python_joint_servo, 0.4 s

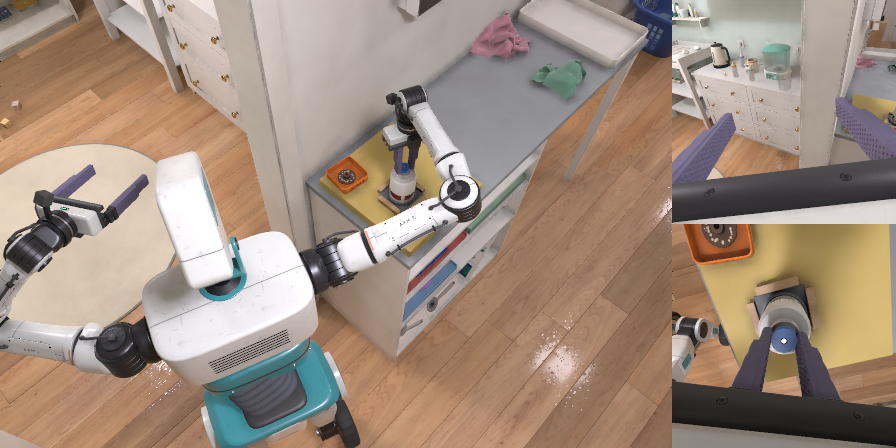R joints 24 108 -22 93 -73 93 -1, 327 -576 180, 0 1 -100, -5 -100 -1, 31. L joints 84 59 -16 135 95 -80 -137, 373 133 477, 70 -65 -29, -66 -75 9, 128. Torso joints 365. Base. Camera -515 -32 1413, 51 -20 -84, -41 -91 -4
right.servo_j([0.426, 1.891, -0.386, 1.623, -1.272, 1.615, -0.020])
right.gripper.move(0.031)
left.servo_j([1.461, 1.025, -0.283, 2.352, 1.656, -1.394, -2.392])
left.gripper.move(0.128)
torso.move(0.365)
base.move(0.000, 0.000, 0.000)

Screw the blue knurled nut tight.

right.servo_j([0.353, 1.964, -0.392, 1.628, -1.200, 1.535, 0.806])
right.gripper.move(0.000)
